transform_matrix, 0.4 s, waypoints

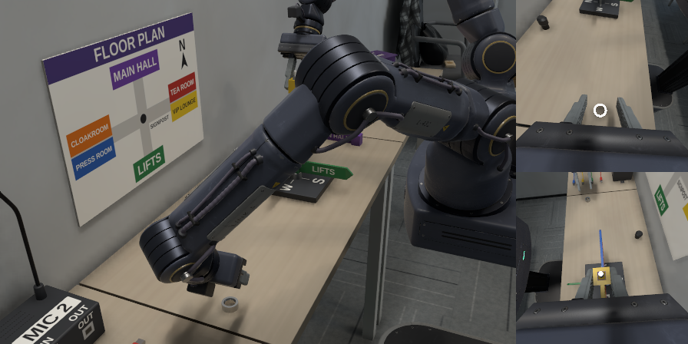R 473 -51 1013, -1 59 -81, 100 1 0, 26. L 402 438 823, 6 -71 -70, -100 -8 0, 52. Base. Camera 17 1063 1381, 41 -80 -44, -90 -44 -4
right matrix: -0.010 1.000 -0.006 0.473 0.808 0.012 0.590 -0.051 0.590 0.001 -0.808 1.013; gripper: 0.026
left matrix: 0.062 -0.996 0.058 0.402 -0.702 -0.084 -0.707 0.438 0.709 0.003 -0.705 0.823; gripper: 0.052
base: 0.000 0.000 0.000

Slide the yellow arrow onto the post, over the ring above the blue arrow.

right matrix: -0.008 1.000 -0.006 0.473 0.711 0.010 0.703 -0.051 0.703 0.002 -0.711 0.980; gripper: 0.022
left matrix: 0.062 -0.996 0.057 0.402 -0.701 -0.084 -0.708 0.438 0.710 0.004 -0.704 0.777
